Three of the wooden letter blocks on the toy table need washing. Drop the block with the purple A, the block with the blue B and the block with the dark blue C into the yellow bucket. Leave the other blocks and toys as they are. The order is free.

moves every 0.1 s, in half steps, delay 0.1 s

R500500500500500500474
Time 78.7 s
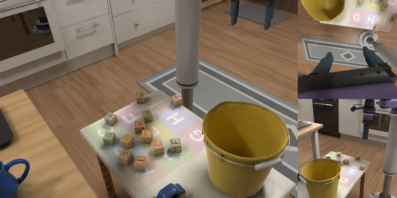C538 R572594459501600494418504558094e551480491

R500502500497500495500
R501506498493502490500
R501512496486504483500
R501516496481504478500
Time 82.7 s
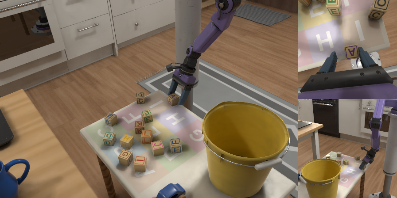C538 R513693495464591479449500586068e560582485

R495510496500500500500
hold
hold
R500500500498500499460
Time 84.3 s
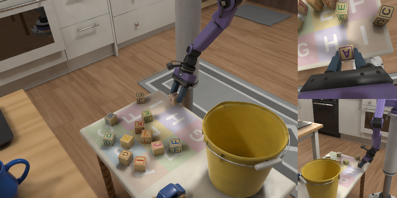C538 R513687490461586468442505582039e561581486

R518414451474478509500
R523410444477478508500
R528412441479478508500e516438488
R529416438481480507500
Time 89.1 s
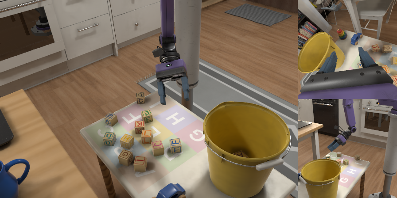C538 R507640426503557418405526515068e507539463

R420546558506516502500e433546509
R420548558506516500500e427548508
R422550558506518500500e424548517
R422550558506518500500e424548526
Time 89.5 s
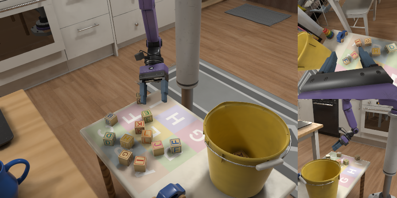C538 R489650440492560421407525528068e492550466

R422550558506520500500e421544533
R422550558509520498500e422542540
R422552558511522499500e424538546
R422552558511522499500e429536550
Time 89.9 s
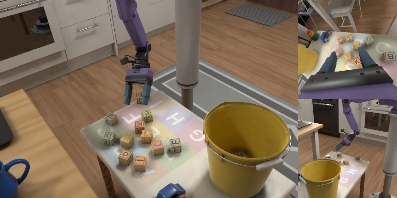C538 R472662453481565426413524543068e474560473

R422552558511522497500e434530556
R422552558513524498500e440526555
R429548556515522498500e450520550
R439542551518520497500e458514542
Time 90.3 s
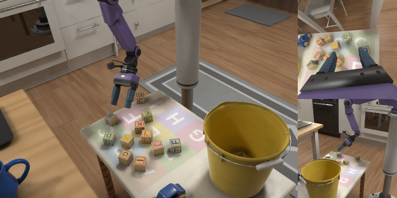C538 R453675468470573438423520561068e457569488

R450532542515516498500
R468522530511510499500
R482512518506506500500
hold
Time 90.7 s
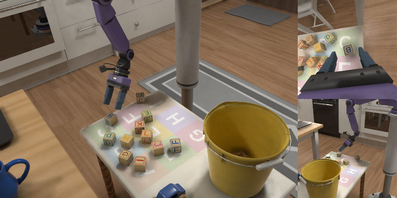C538 R445680475465578448429515569068e452570494

hold
hold
hold
R496512493505496497500
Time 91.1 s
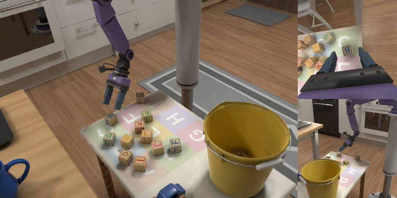C538 R445680475465578448430515569068e452570494

R494526486512490495500
R491536481516486496500
R491542481516484494500e518514501
R492538483514488494500
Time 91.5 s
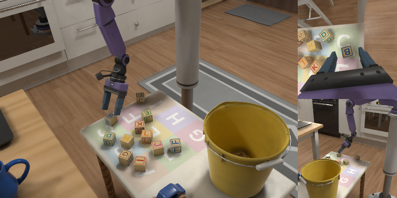C538 R444686471472583453424511564068e453571493

R493530488511490497500
R495524488
R495518490
R497510495
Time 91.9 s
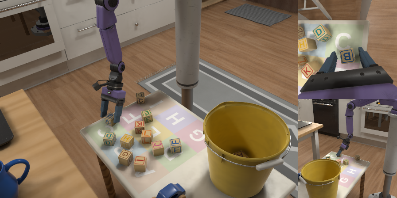C538 R442693468477587457421509560068e456575494

R498502499500500500500
hold
R500500500500500500460
hold
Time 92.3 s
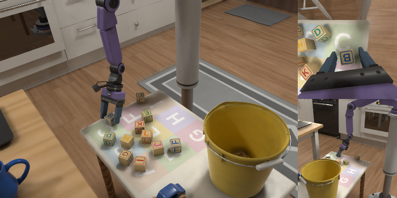C538 R442694468477587457421509560068e457577494

hold
hold
hold
hold
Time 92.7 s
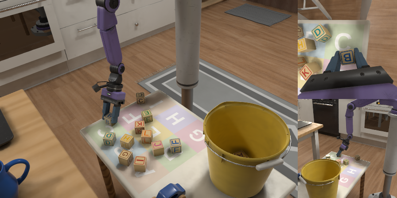C538 R442694468477587457421509560043e457577494

hold
hold
R504486493494498500500
R513472485486496504500
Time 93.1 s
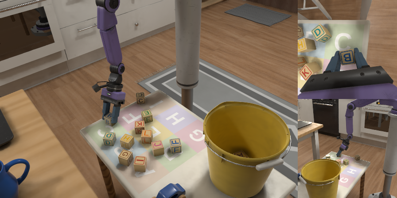C538 R442693467477586455420510560043e457576494

R527456472479494506500
R542442462476490505500e505476468
R558434452474486505500
R568432445474486503500
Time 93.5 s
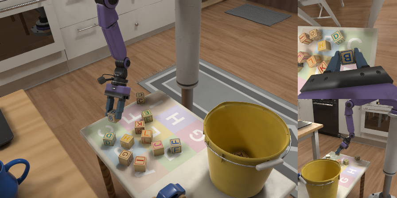C538 R451681459477576439416516552043e458570488

R572434440479484502500
R572436438481484501500
R572436438484486499500
R570436439487486500500
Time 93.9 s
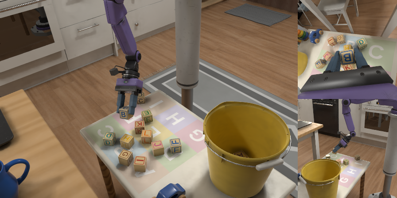C538 R467666446484566427411522539043e468563475

R570438439489486501500
R572438440490486499500
R573440442492488500500
R575442443494488500500
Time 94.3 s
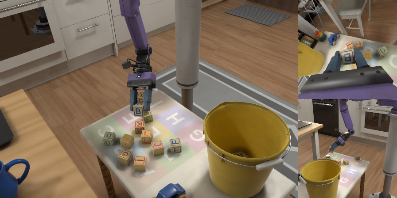C538 R483652433491560421407524528043e482552464

R575442443494488500500
R577444445494488500500
R580446448494488500500
R584448450496488501500
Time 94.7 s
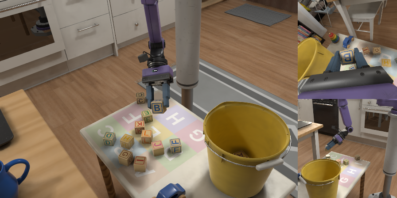C538 R500639420499557418405525519043e499540456

R586452450496488501500
R587454451496490501500
R589462453498490501500
R593472452498490501500
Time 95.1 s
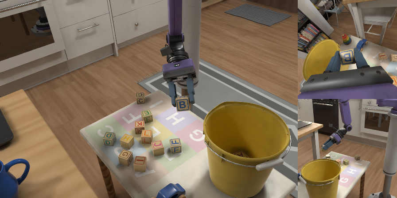C538 R520629409505555417403524510043e517531453

R596484451498488499500
R596498451500488500500
R593518452502490501500
R590536458504490501500
